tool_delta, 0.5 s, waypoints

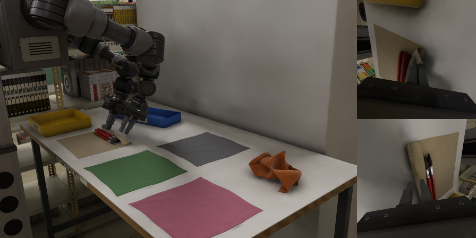R -253 479 1439, -50 83 -23, -67 -54 -51, 19. L -343 492 1536, -37 84 -41, 67 54 50, 2. Base. Camera 514, -1 29 96, 100 4 0

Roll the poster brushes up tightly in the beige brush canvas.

R500500500 L498497483500500500501
